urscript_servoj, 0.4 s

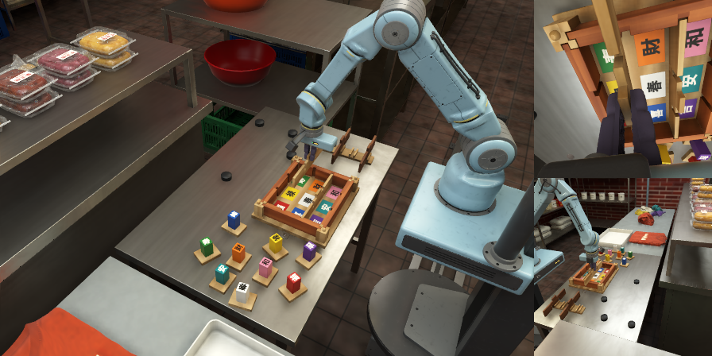R joints -21 39 -17 116 14 33 70, 512 68 126, 0 0 -100, -100 0 0, 7. Torso joints 503. Camera 142 1046 938, 35 -67 -66, -88 -48 3
servoj([-0.3702, 0.6810, -0.2915, 2.0206, 0.2379, 0.5752, 1.2178])
rq_move(230)
set_torso([0.503])

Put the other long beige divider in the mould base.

servoj([-0.5075, 0.7090, -0.2884, 1.9925, 0.2470, 0.5768, 1.3630])
rq_move(255)
